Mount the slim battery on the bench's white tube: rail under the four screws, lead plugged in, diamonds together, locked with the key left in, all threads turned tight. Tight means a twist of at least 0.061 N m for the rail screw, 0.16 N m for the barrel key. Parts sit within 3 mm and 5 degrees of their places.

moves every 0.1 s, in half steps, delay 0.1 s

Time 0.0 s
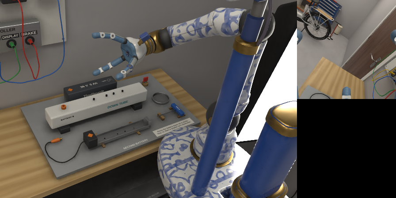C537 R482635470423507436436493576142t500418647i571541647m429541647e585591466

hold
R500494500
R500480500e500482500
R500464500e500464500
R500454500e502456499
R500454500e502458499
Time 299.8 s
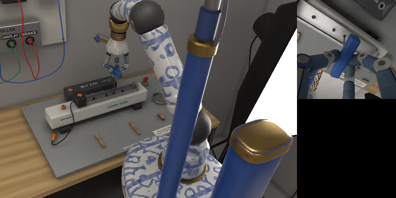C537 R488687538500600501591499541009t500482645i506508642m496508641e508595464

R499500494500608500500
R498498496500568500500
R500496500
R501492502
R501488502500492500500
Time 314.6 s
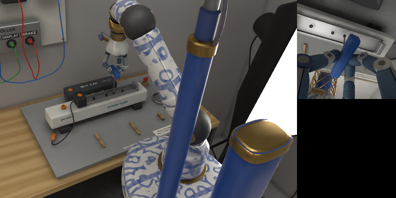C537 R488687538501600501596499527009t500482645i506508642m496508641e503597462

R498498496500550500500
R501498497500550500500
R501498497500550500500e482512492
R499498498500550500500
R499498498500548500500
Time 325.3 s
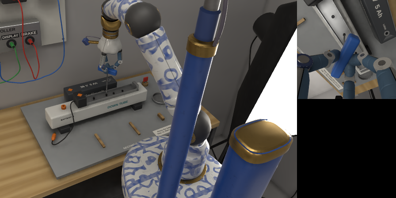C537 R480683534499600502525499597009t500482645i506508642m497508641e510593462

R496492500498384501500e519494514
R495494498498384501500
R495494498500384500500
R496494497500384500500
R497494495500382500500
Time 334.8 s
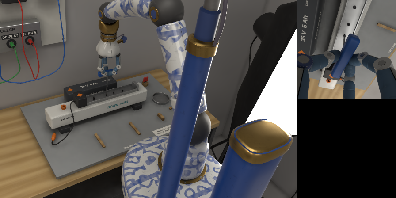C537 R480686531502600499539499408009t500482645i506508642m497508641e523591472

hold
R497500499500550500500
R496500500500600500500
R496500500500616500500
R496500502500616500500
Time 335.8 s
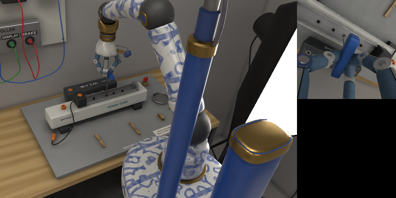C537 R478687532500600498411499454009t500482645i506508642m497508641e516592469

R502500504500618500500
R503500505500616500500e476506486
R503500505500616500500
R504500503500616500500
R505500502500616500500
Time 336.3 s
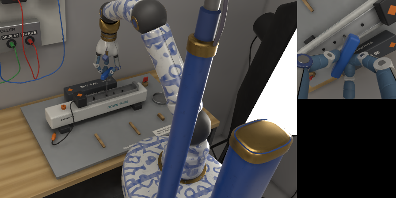C537 R478687534498600499420499560009t500482645i506508642m497508641e511594466

R505500502500618500500
R505500502500618500500e471512481
R506500499500616500500
R505500497500616500500
R505500497500618500500
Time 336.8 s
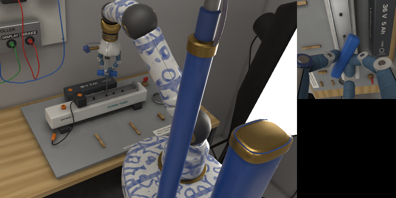C537 R480687534499600501529500596009t500482645i506508642m497508641e503597460

R503500496500618500500
R502500495500616500500e463522479
R502500495500616500500
R499500494500616500500
R500500496500610500500
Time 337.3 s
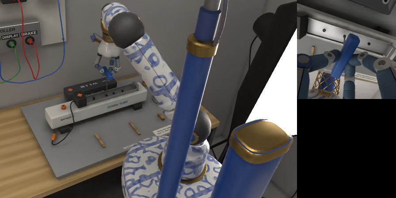C537 R481687533500600501599500515009t500482645i506508642m497508641e494602455

R501498497500568500500
R499496498500522500500
R500492500
R501488502500492500500
R501488502500450500500
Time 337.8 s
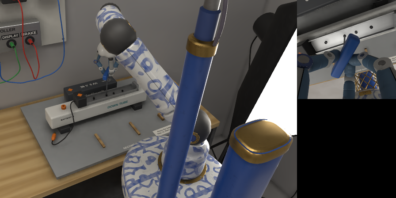C537 R481686532501600501597499475009t500482645i506508642m497508641e493604454

R502494504500406500500e526478511
R501494506500386500500
R498494505498384501500
R498494505498384501500
R497494504500382500500e529482516
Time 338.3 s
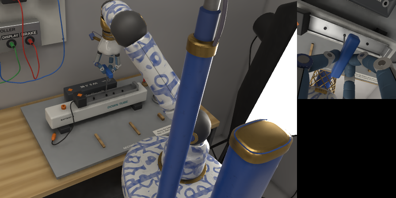C537 R481684533500600501579500561009t500482645i506508642m497508641e502597458

R496492502501382502500
R496494502500384500500
R496494502500384500500
R494494501498382501500e522494515
R495492498498382501500
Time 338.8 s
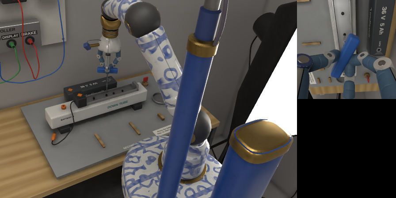C537 R480683534498600500490499600009t500482645i506508642m497508641e508594462

R495494498500382500500
R496494497500384500500
R495494496500384500500
R497494495500384500500
R499494494500384500500e515494506
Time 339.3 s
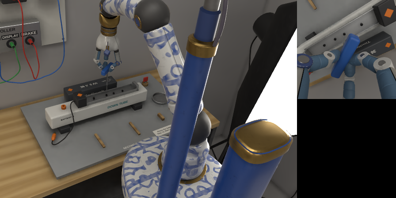C537 R478681533499600498403499524009t500482645i506508642m497508641e515592466

R502494495498384501500
R502494495500382500500
R503494496500382500500
R503494494500384500500
R504494495500382500500
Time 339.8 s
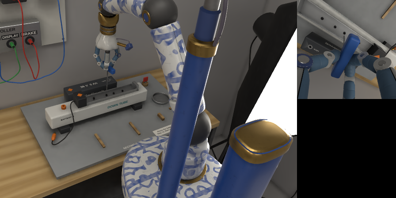C537 R479679532501600498436499423009t500482645i506508642m497508641e520590468

R505494497500382500500e513496502
R504494500500382500500
R504494500500392500500
R504496500500432500500
hold
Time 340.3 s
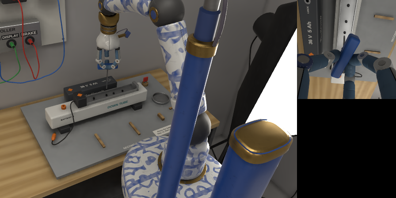C537 R480678531502600499534499406009t500482645i506508642m497508641e524589469

hold
R500500500500500500500
hold
R500500500
R500510500
R500522500
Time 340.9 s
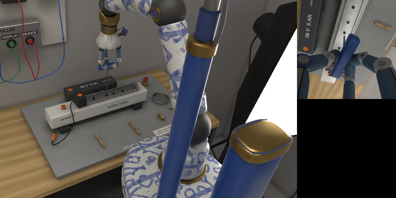C537 R480679531502600500539499408009t500482645i506508642m497508641e524589470

R500528500
R499528498
R499520498
R500512500
R500510500
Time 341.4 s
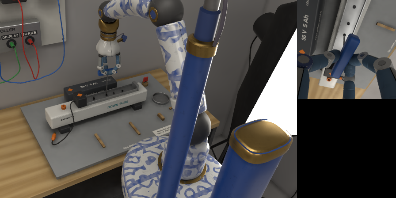C537 R480685531502600500539499408009t500482645i506508642m497508641e523591471

R500510500
hold
hold
hold
R498500501500548500500
R496500500500598500500
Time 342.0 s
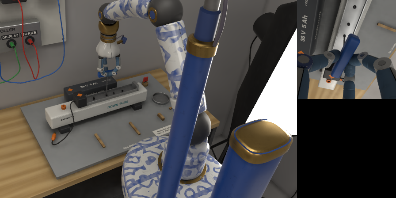C537 R480687531502600499534499406009t500482645i506508642m497508641e522591471

R496500500500616500500
R496500502500618500500e475506488
R497500504500618500500
R496500505500616500500
R498500505500618500500
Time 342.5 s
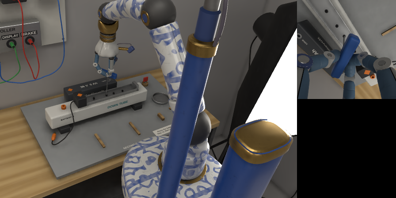C537 R479687532501600498431499427009t500482645i506508642m497508641e516592469

R498500505500616500500
R500500504500616500500e477506488
R500500504500618500500
R502500504499618498500
R505500504500616500500
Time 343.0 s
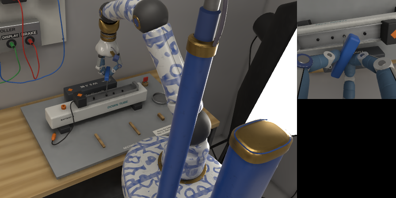C537 R478687533499600498405499530009t500482645i506508642m497508641e511594466

R505500504500616500500
R505500502500616500500e475508484
R504500500500618500500
R504500500500618500500
R506500499500616500500
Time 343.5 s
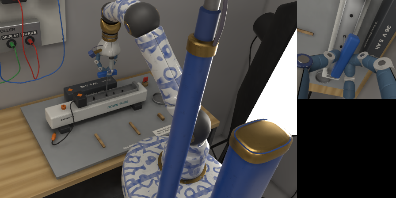C537 R480687534498600500485500599009t500482645i506508642m497508641e505596462

R505500497500616500500e470516478
R504500495500616500500
R503500496500618500500
R503500496500618500500
R502500495500618500500e463526482
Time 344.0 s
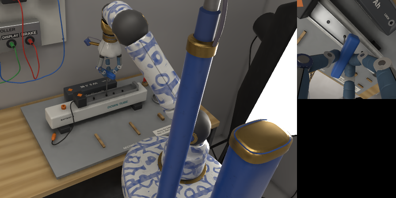C537 R481687533499600502576500565009t500482645i506508642m497508641e499599457

R501500493500616500500
R499500494500608500500
R501498497500568500500
R500494500
R500492500
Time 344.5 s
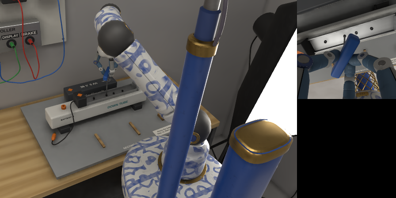C537 R481687532501600501597499474009t500482645i506508642m497508641e491606453

R500488500500492500500
R501490502500450500500
R503494505498406501500e527478512
R501494506498386501500
R498494505500384500500
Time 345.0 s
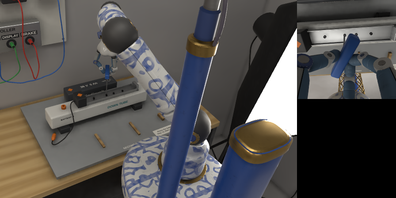C537 R481685533500600501598500522009t500482645i506508642m497508641e496601455

R497494504500384500500
R497494504500384500500
R497492504501382502500e529484516
R496492502501382502500e525486516
R494494501500384500500
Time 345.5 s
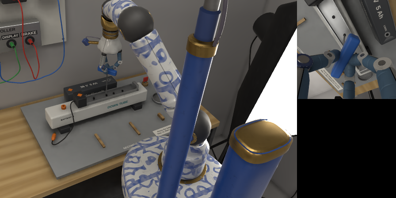C537 R480683534498600501523500597009t500482645i506508642m497508641e505596460

R494494501500384500500
R496494500500384500500
R496494497500382500500
R496494497498382501500
R496494497498384501500e513496511
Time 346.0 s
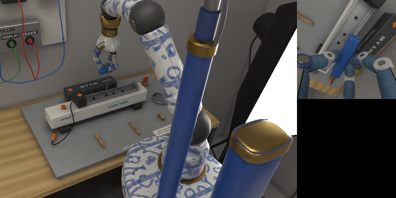C537 R479682534498600499422499563009t500482645i506508642m497508641e512593465

R497494495500384500500
R499494494500384500500
R502494495500384500500
R502494495500382500500
R502494495500382500500
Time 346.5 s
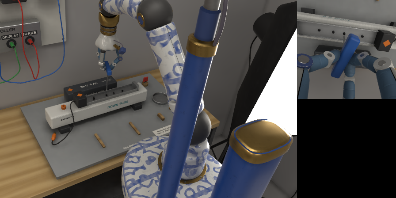C537 R478680532500600497409499458009t500482645i506508642m497508641e517591467

R503494496500382500500
R504494495500384500500e514496501
R505494497500382500500
R505494497500382500500
R506494499500392500500
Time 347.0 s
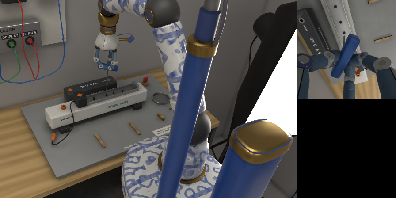C537 R479679531502600499498499400009t500482645i506508642m497508641e522590469

R504496500500434500500
R500498500500476500500
hold
hold
R500512500
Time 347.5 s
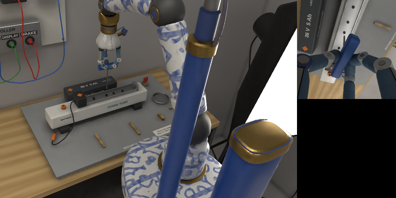C537 R480678531502600499539499408009t500482645i506508642m497508641e524589469

R500524500501500502500
R501528502
R503528501
R500520500
R500512500
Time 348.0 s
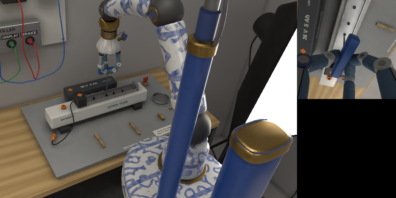C537 R480684531502600500539499408009t500482645i506508642m497508641e523590470

R500510500
R500510500
R500506500
hold
hold
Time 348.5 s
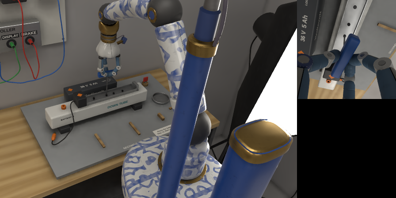C537 R480687531502600500539499408009t500482645i506508642m497508641e522591471

R498500501500544500500
R496500500500590500500e479504491
R496500500500604500500
R496500500500606500500
R497500504500606500500
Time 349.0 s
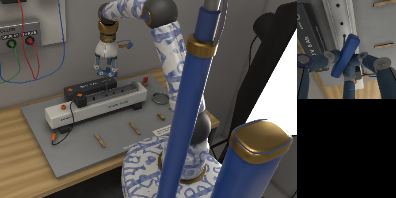C537 R479687531501600498467499406009t500482645i506508642m497508641e518592469

R497500504500606500500
R497500504500606500500e478508489
R497500504500604500500
R497500504500604500500
R500500504500606500500
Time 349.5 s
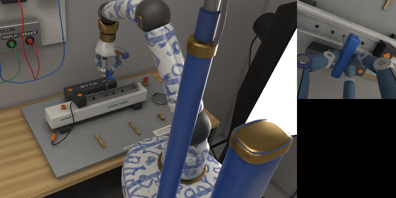C537 R478687533499600498402499478009t500482645i506508642m497508641e513593467

R503500505500606500500
R502500504499606498500e475508488
R502500504500606500500
R504500503500606500500
R505500502500604500500
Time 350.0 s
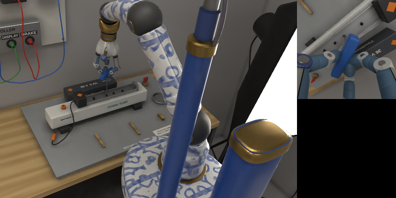C537 R479687534498600499423499564009t500482645i506508642m497508641e509595465

R504500503500604500500e475510484
R504500500500606500500
R504500500500606500500
R506500499500606500500
R505500497500606500500e471516481
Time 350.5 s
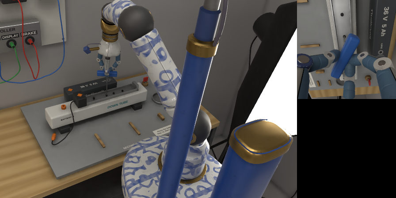C537 R480687534498600501523500597009t500482645i506508642m497508641e502598460

R504500495500606500500
R503500496500598500500
R502500499500560500500
R500500500500520500500
hold
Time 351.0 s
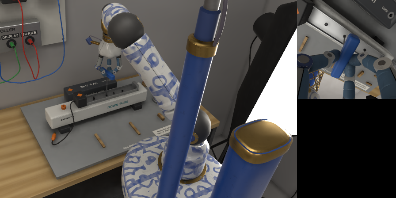C537 R481687533499600502579500562009t500482645i506508642m497508641e497601456

hold
R501500497500520500500
R501500497500542500500
R501500497500550500500
R501500497498550501500e482516492
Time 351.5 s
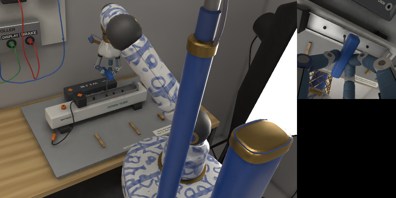C537 R481687533500600502590499544009t500482645i506508642m497508641e495602456

R501500497498548501500
R499500498500548500500
R499500498500548500500
R499500498500548500500
R499500498500548500500
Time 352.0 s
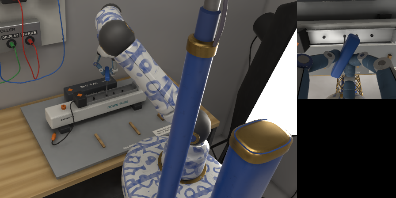C537 R481687533500600501600500499009t500482645i506508642m497508641e491605454

R499500498500550500500
R499500498500550500500
R499500498500548500500
R499500498500548500500
R499500498500548500500e483518494
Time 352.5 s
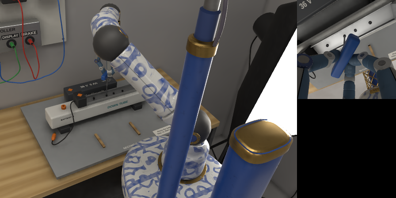C537 R481687532502600501586499449009t500482645i506508642m497508641e487610452

R499500498500548500500
R499500498500548500500
R499500498501548502500
R497500499500548500500
R497500499500550500500
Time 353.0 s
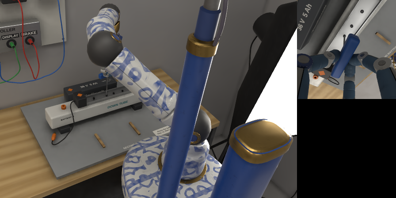C537 R480687531502600500554499416009t500482645i506508642m497508641e483614451

R498500501500550500500
R499500498500548500500e487520501
R498500501500544500500
R498500501500528500500
hold
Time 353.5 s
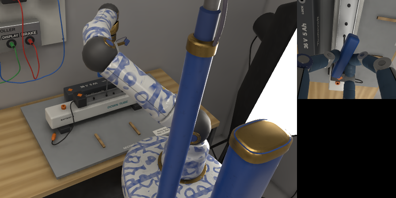C537 R480687532502600499518499402009t500482645i506508642m497509641e481618451

R500500500500500500500
hold
hold
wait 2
R500500500500514500500
R500500500500524500500
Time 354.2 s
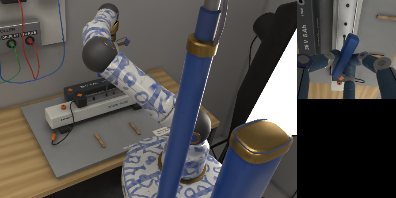C537 R480687531502600499516499401009t500482645i506508642m497509641e480618451

R500500500500518500500
hold
Rm528477466
hold
R501500502500500500500
R500500500500486500500
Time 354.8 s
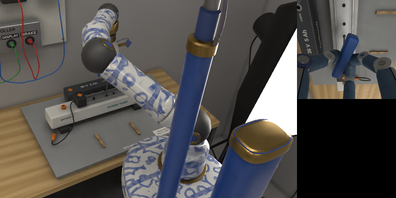C537 R480687531502600499506499400009t500482645i506507642m497509641e480619451

R502498499500474500500
R502498499500482500500e501500497
R500496500500494500500
R500490500
R502484499500494500500
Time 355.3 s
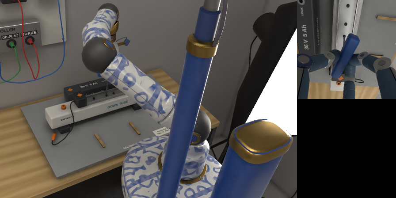C537 R480687531502600499518499402009t500482645i506508642m497508641e480619451

R503476501500462500500
R503476501500426500500
R499482498500404500500
R495486496500394500500e525464495
R494490497500390500500e526466497
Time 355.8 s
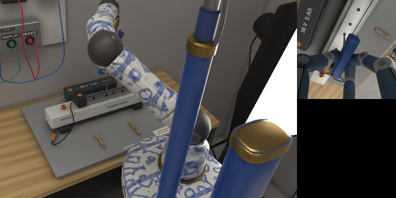C537 R480682531502600501570499429009t500482645i506508642m497508641e486610451

R494492497500390500500e530466500
R494492497500390500500e531466503
R492490498500390500500e532468505
R490490499500392500500e533470509
R487490498499392503500e532474512
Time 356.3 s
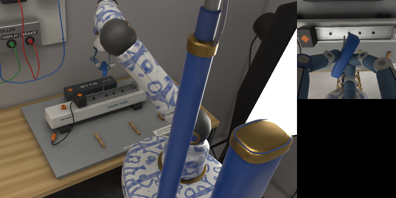C537 R477679530500600502597499525009t500482645i506508642m497508641e495601452

R487490498499390503500
R487492498500398500500
R492496498500438500500
R497498499500478500500
hold
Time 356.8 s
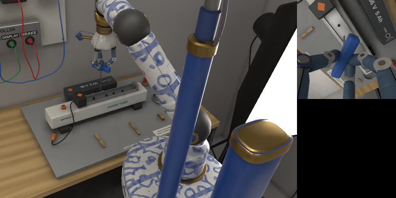C537 R474678530498600501549500587009t500482645i506508642m497508641e501597454

hold
hold
Re517490511
Re537478521
Re543476524
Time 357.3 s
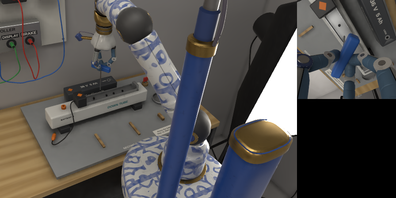C537 R475678530498600501549500587009t500482645i506508642m497508641e505594456

R500500500e543480524
Re541484525
Re539486524
Re536488524
Re533492523
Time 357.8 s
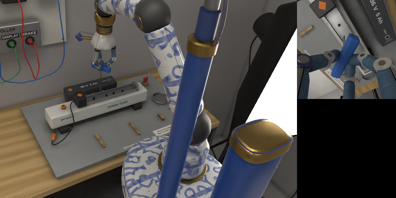C537 R475678530498600501549500587009t500482645i506508642m497508641e515590463

Re529494520
R500498500
hold
hold
hold
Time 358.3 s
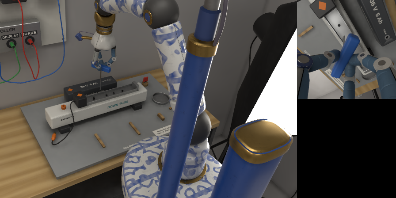C537 R474678530498600501549500587009t500482645i506508642m497508641e519589465

hold
R496500500500452500500
R493500499500404500500
R490498499500388500500
R489498497498388501500
R491500496498388501500
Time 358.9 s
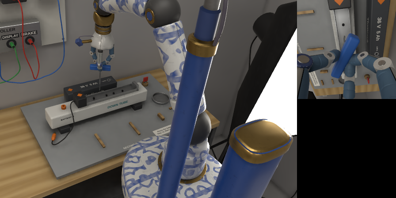C537 R473678530498600500483500598009t500482645i506508642m497508641e521590469

R491498496500388500500
R490498494500388500500
R489500492500386500500
R491500491500388500500
R493498492500388500500
